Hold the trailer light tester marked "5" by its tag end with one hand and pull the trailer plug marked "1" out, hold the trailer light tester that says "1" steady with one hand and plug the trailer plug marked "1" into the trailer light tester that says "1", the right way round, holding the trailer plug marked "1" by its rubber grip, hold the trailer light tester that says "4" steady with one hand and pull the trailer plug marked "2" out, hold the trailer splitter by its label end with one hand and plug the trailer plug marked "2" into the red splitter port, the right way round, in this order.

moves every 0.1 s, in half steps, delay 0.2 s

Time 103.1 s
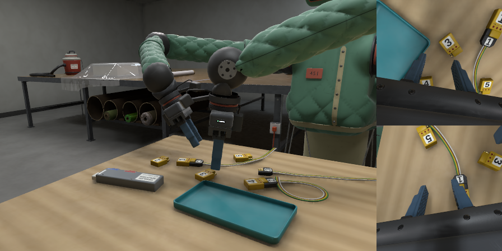C514 R512562444547587487484494401046e472485574 L520562401491599505515496599050e645463390

R588500475502488534500e524446406 L500496456498486476500
R586500456502488534500 L500496473498488476500
R581498443501488536500 L502496487496488478500
R575498431501488536500e555454357 L512496501496488478500
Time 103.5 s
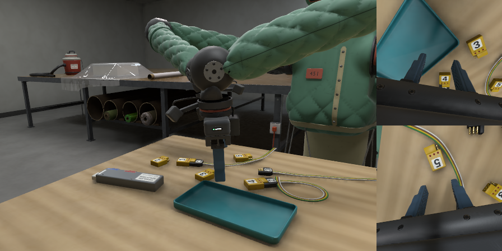C514 R531563441524597492495493400046e476473562 L520562389509600504504495600050e638465393

R564496418502488534500e566458352 L522494514498488479500
R550496410502488534500e572468357 L535494520498488479500
R539496405502488534500e579476364 L544496527499488477500
R526496403501488533500 L556496531499488477500
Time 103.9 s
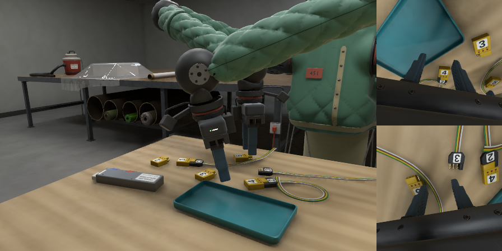C514 R545563425499600495506495400046e488460533 L523561390524597505494496600050e630465398

R515496405501490533500 L563494529498488479500e496494505
R507494426500492527500 L555494523497490483500
R505494449499494519500 L541494518499494487500e490496507
R499496474500496510500 L522496511500496493500e486502509
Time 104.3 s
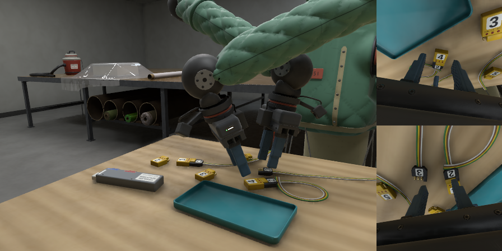C514 R550563406478597496514499401046e505454508 L533561395538592507486499599050e631462399

L506494505
R499498502
L502498501
hold
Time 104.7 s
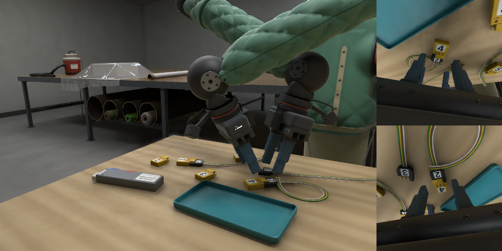C514 R550563399469595495517501401046e511453501 L539561397543590508483500598050e631458400

hold
hold
L499496504
hold
hold
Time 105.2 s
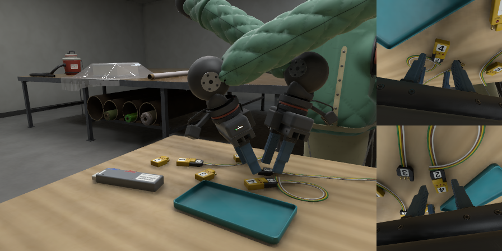C514 R550563399469595495517500402046e511453501 L539561397543590508483500598050e631458400

R500498503
hold
R500504503 L502504501
R499522502 L499524502e487554488
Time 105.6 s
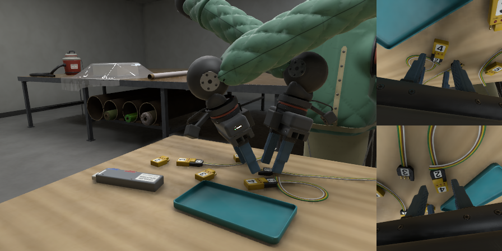C514 R550563399469595495517500401046e511453501 L538561397543590508483500599050e631458400

R497538500 L497538500e487574481
R497542498498500499500 L498544499
R497532500 L498534499
R499516504 L502518501
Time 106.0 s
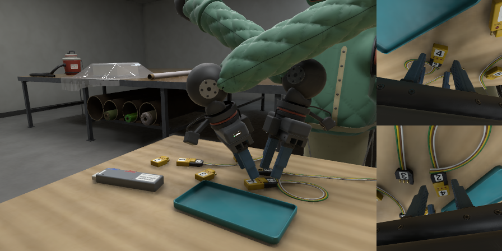C514 R549567399470595495517500401046e511456500 L538566397543590508483500599050e631464398

R505504504 L503504502
R513498502 L508502503
R518498503 L508504503
hold
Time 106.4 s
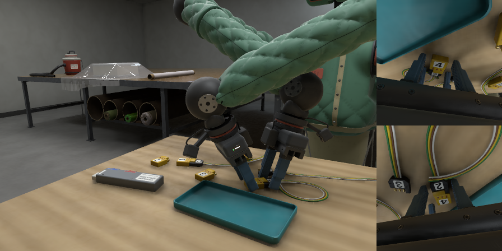C514 R549572399470595494517500401046e510459499 L538571397543590508483500599050e630468397

R503498502 L502498501
hold
hold
R502496501500500500460 L502496501500500500460
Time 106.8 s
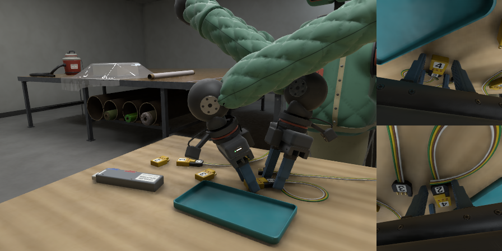C514 R551573399470595494517500401046e511459498 L539572397543590508483500599050e631468396

R502496501500500500460 L502496501500500500460
R502498501500500500460 L502498501500500500460
R500498503500500500468 L502498501500500500490
L502498501500500500490
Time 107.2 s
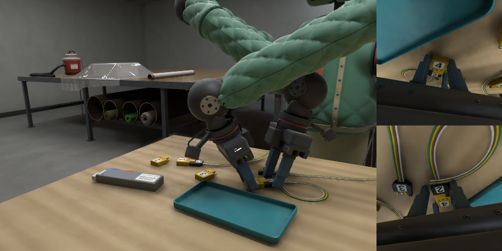C514 R551572399470595494517500401032e511459498 L539572397543590508483500599032e631468396

L502498501500500500490
R503498502 L502496501
R506498502 L499496502499500502500
R509498501501496498500 L496494502
R512498504500488497500 L494494501
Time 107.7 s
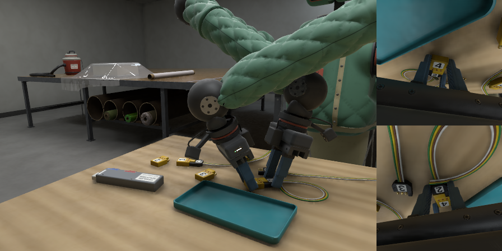C514 R551572400470595494517500402031e511459498 L539572397543590508483500598031e631468396

R513498502500492497500 L492494501499500504500
R513498502501512496500
R514498501501518496500
R515498503500496497500
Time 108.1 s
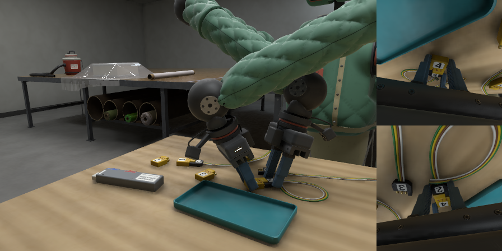C514 R551572400470595493520500402031e510459499 L539572397543590508483500598031e631468396

R514498505500484497500
R515498503501504496500e504514488
R514498501501516496500
R515498503501496496500
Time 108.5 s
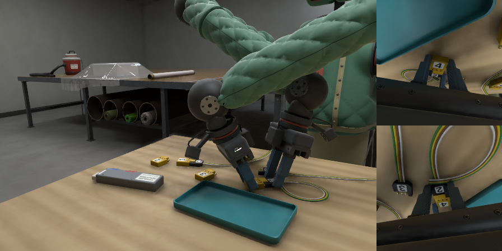C514 R552572400469595493520499402031e511459498 L539572397543590508483500598031e631468396

R515498506501484496500
R515498503501504496500
R514498501501516496500
R515498503501496496500
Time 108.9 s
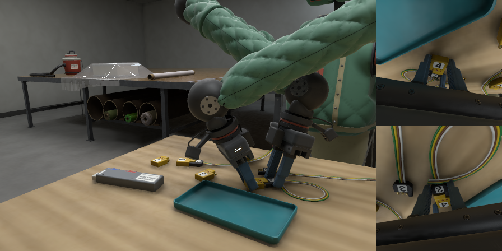C514 R552572400470595494520500402031e511458498 L539572397543590508483500598031e631468396

R515498506500484497500
R515498503500504497500
R513498502501516496500
R506498502500496497500
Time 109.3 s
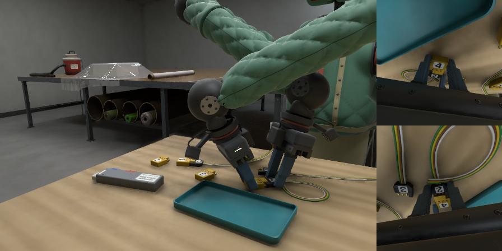C514 R552572400469595493521500402031e511458498 L539572397543590508483500599031e631468396

R502496504500480500500 L502496501
R505496504499494502500 L505496504500500497500
R509496501499510502500 L508498503
R512496501 L509500501
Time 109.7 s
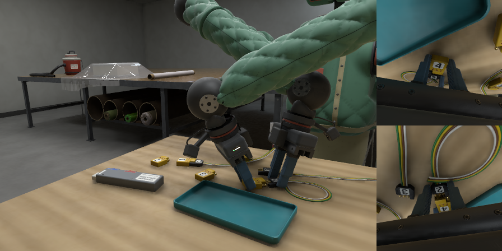C514 R554573400471596493522500403031e511459498 L537572397542591508483500598031e631468396

R509496501500504503500 L507500500501500498500
Re508506489
R500498503500500500500
hold
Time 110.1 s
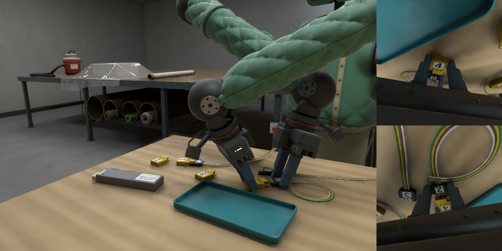C514 R556572400469595495517500401031e512459497 L539572397543590508483500598031e631468396

hold
hold
L500498503500500500535
hold
hold
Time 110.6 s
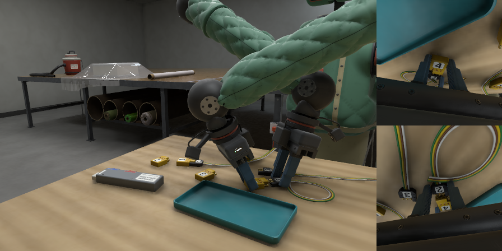C514 R556573400470595494517500401031e513458497 L539572397543590508483500598031e631468396

L502496501
L502496501
hold
R502486501 L502488501
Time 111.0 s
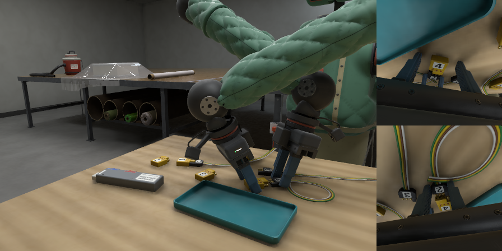C514 R556573400470595495517500401031e513458497 L539572397543590508483500598066e631468396

R502464501 L502466501
R498438506500498500500 L496444499500500503500
R488412513500494500500 L485434497500502507500
R477396521500488500500e481460546 L470438493501506513500
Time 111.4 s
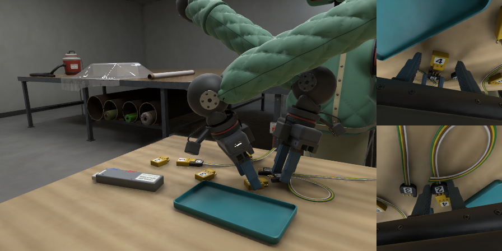C514 R556568400470595494517500401031e513456497 L538568397543590508483499598066e632467396

R466394530500484500500e478458558 L455450490501508518500
R456400533500480500500e470468565 L449464488501508523500
R451402533500478500500e465476571 L446470486501510526500
R445404534500478500500e464480573 L445468484503510527500
